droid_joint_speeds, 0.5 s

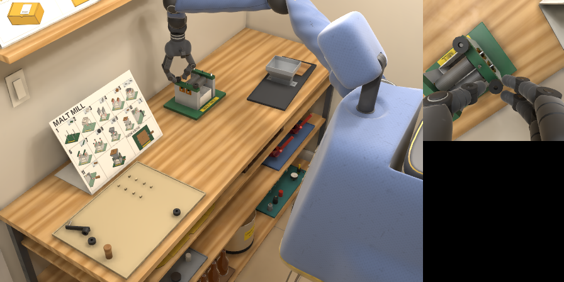R joints 107 38 -123 62 -76 22 66, 951 -496 150, 0 0 -100, 68 73 0, 26, tips 0 -25 176, 15 24 178, -15 24 178. Torso joints 665. Base. Camera -146 1031 1297, 41 -67 -63, -85 -53 1

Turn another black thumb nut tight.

[0.14, -0.09, -0.38, 0.04, 0.25, 0.24, -1.77, 0.83, 0.000, 0.000, 0.000, 0.000, 0.000, 0.000, 0.000, 0.000, 0.000, 0.000, 0.000, 0.000, 0.000]
